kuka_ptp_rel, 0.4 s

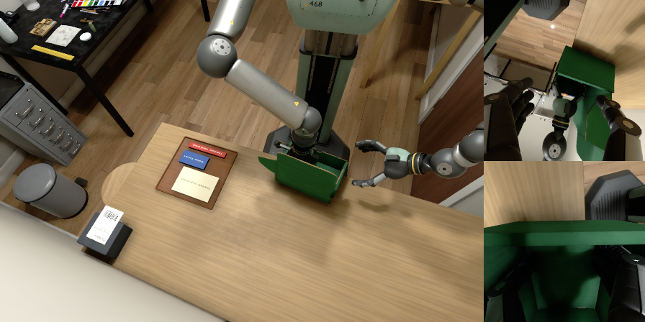R joints 84 7 -120 93 -60 -7 4, 441 -9 842, 0 -1 -100, -99 14 0, 96, tips 0 -57 146, 23 58 147, 0 57 147, -23 55 148. L joints 76 64 -104 104 -40 33 -43, 432 180 952, -14 -76 -63, 98 -1 -21, 100, tips 0 61 146, 23 -57 147, 0 -57 147, -23 -57 147. Torso joints 833. Base. Camera 915 12 1774, -43 -22 -88, -29 95 -9

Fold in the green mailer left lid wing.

R: PTP_REL {A1 -0.02, A2 -0.08, A3 0.00, A4 -0.17, A5 -0.06, A6 0.04, A7 0.08}
R: GRIP(116.0)
R: SET_thumb({thumb_x 0.0, thumb_y -3.8, thumb_z -1.1})
R: SET_index({index_x 0.0, index_y 1.5, index_z 0.2})
R: SET_middle({middle_x 0.0, middle_y 2.5, middle_z -0.5})
R: SET_ring({ring_x 0.0, ring_y 3.7, ring_z -1.5})
L: PTP_REL {A1 -3.32, A2 -0.34, A3 1.93, A4 -4.85, A5 1.29, A6 6.04, A7 8.82}
L: GRIP(74.1)
L: SET_thumb({thumb_x 0.0, thumb_y -8.2, thumb_z -0.6})
L: SET_index({index_x 0.0, index_y 13.3, index_z -0.1})
L: SET_middle({middle_x 0.0, middle_y 13.1, middle_z -0.1})
L: SET_ring({ring_x 0.0, ring_y 13.4, ring_z -0.1})
